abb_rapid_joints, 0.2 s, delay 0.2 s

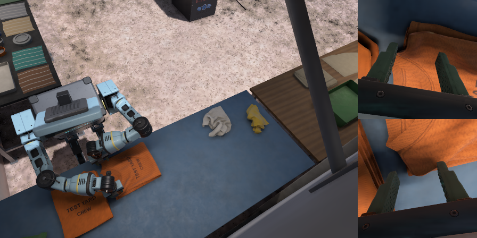R joints 114 4 -83 66 85 -89 62, 575 29 863, -2 8 -100, 0 100 8, 54. L joints 131 15 -103 123 95 -80 105, 343 32 863, -1 8 -100, 0 100 8, 55. Torso joints 359. Base. Camera 1091 51 2323, -45 33 -83, 52 85 6
T_ROB_R: MoveAbsJ [114.4,3.7,-83.4,65.7,85.0,-89.3,61.6], vmax, fine, tool0;
T_ROB_R: g_MoveTo 54.5;
T_ROB_L: MoveAbsJ [131.2,15.3,-103.2,122.7,94.9,-79.9,105.5], vmax, fine, tool0;
T_ROB_L: g_MoveTo 54.9;
Set_torso [358.8];
Set_base [0.0,0.0,0.0];

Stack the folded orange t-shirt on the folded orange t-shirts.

T_ROB_R: MoveAbsJ [113.8,4.2,-83.9,66.2,83.9,-88.4,61.6], vmax, fine, tool0;
T_ROB_L: MoveAbsJ [130.7,14.5,-103.9,122.6,93.2,-79.6,106.4], vmax, fine, tool0;
Set_base [0.0,0.2,0.0];
